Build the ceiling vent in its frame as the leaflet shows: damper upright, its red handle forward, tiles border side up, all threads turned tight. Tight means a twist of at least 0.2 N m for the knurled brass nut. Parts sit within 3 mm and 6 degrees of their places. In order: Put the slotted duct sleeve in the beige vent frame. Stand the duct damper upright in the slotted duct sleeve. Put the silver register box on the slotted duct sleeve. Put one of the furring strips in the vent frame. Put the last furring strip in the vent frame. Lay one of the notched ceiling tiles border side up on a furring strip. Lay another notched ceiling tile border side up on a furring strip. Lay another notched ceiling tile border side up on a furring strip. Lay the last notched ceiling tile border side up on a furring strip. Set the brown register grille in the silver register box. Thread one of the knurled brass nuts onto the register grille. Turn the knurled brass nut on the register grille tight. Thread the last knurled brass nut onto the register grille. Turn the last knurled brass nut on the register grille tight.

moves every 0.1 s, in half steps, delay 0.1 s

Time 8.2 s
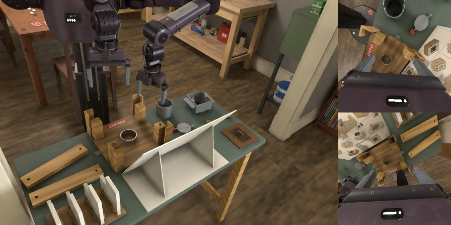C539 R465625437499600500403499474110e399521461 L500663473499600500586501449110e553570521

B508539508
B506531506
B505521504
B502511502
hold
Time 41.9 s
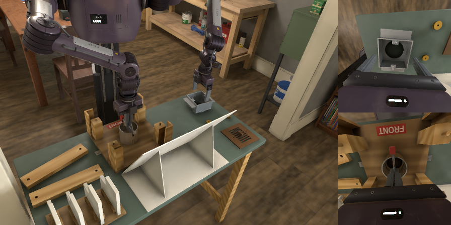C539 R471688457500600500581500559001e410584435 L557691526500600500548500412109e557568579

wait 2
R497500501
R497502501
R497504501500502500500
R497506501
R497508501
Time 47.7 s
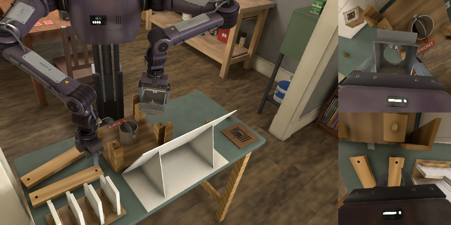C539 R442696407500600500569500427036e382590433 L494670475500600501401500516102e561576502

R492532489498520499500 L418490439498578499500e418482411
R495522497498512499500 L428494451499566502500e430492436
R498506499 L443492458499554502500
R500498500 L456494466499542502500
L470502479499530502500
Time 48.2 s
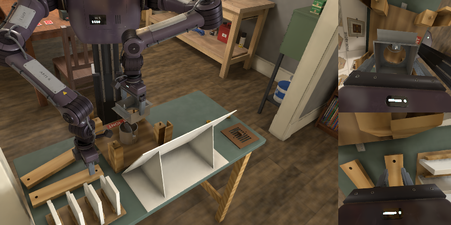C539 R441703405500600500558499418036e383595434 L474668459500600501434500575102e538570477

L480508486500518500500
L491520496500508500500
L497528501
L501526503
L501518503
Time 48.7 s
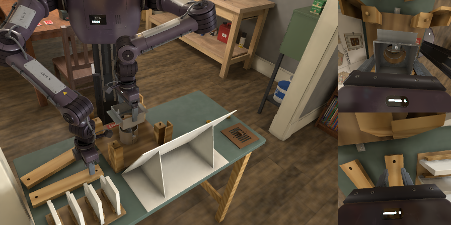C539 R441703405500600499558499419036e383595434 L471674456500600501440499580102e535573474

hold
hold
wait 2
L501498503
R503498504
hold
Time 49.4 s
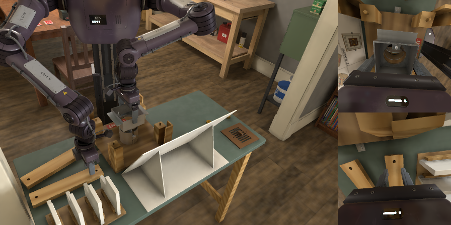C539 R441703405500600499558499419036e383595434 L471675456500600500440500580102e535574474

hold
hold
R499500502500500500539 L500508504
R499504502 L502520505498502499500
R501506503 L503522504
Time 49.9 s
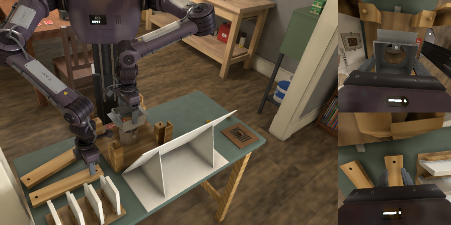C539 R441703405500600500558499419036e384595434 L471677457500600500441500580102e535574474

R501508503502502501500 L502516501
R499510502 L501508503
R498512504
R499516502
R499522502 L499498502
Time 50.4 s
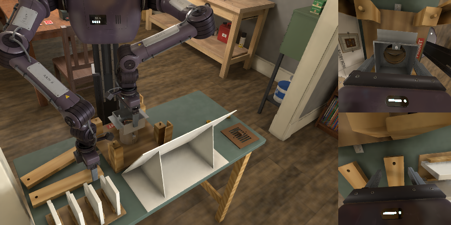C539 R441706405500600501557501418075e385597435 L472680457500600500441500581102e534577474

R501522503
R499520502
R499510502
hold
hold
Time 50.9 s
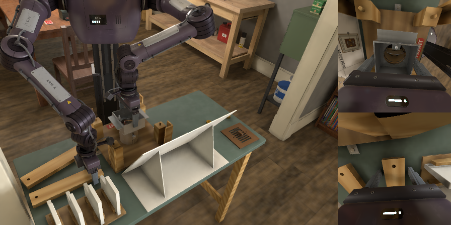C539 R441711405500600501557500418075e388600436 L472680457500600500441500581102e534577474

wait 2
L499500502500498500500
L499502502
L499506502
L499508502
L499498502500500500500
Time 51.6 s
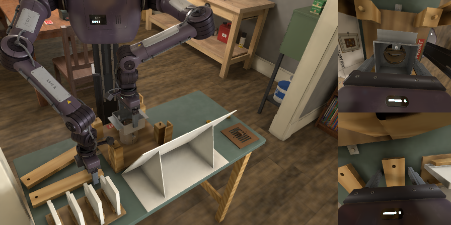C539 R441711405500600500557500418075e388600436 L471681456500600499440501580102e534577474

L500496504
hold
hold
hold
hold
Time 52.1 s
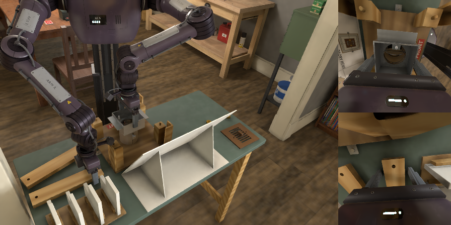C539 R441711405500600501557500418075e387600436 L471681456500600499440500580102e534577474

L501496503
L502494501502500501500
hold
hold
hold
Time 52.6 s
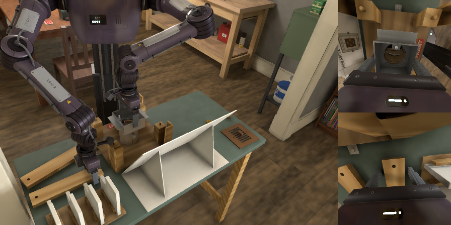C539 R441711405500600500557500418075e387600436 L472680456500600500440500580102e534577474

L498498504
L498500504
L498502504498500499500
L499506502
L499508502
